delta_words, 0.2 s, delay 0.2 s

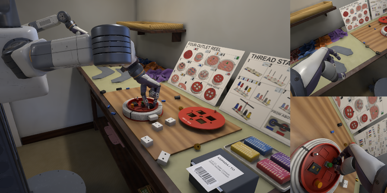R 27 371 787, 6 94 -34, 89 11 45, 8, tips 15 31 124, 15 63 125, 6 45 63, -10 43 56, -22 42 51. L -403 195 1304, 11 93 -36, -95 -2 -32, 27, tips 15 -14 124, 21 -77 125, 6 -34 76, -9 -32 67, -20 -34 61. Base. Camera 1225, 0 39 92, 100 0 0

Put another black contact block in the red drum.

R right 2 down 3 near 1 tipright 1 close 8t501507498i501492498m500500500r500500500l500500500 L right 0 close 1t500500500i500500500m500500500r500500501l501500501 B500500500
